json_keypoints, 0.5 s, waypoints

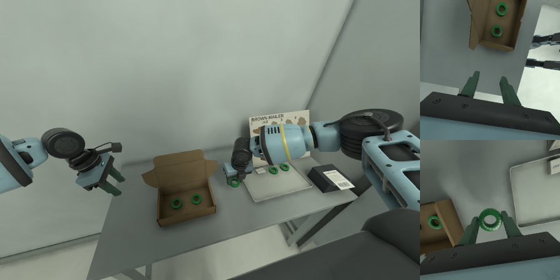R 489 -232 87, 9 0 -100, -1 -100 0, 49. L 494 212 206, 0 -26 -97, -100 1 0, 46. Base. Head -15 37. Camera 134 -22 627, 77 -20 -61, -25 -97 0
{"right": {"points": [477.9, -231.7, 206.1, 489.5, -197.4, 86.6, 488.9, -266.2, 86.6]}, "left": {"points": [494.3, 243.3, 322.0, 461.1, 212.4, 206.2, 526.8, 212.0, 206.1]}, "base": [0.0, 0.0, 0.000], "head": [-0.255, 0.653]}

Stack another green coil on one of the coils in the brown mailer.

{"right": {"points": [477.1, -105.9, 215.8, 489.0, -77.0, 96.2, 488.3, -135.8, 96.5]}, "left": {"points": [493.8, 243.8, 321.3, 460.8, 212.6, 205.5, 526.4, 212.6, 205.4]}, "head": [-0.254, 0.653]}
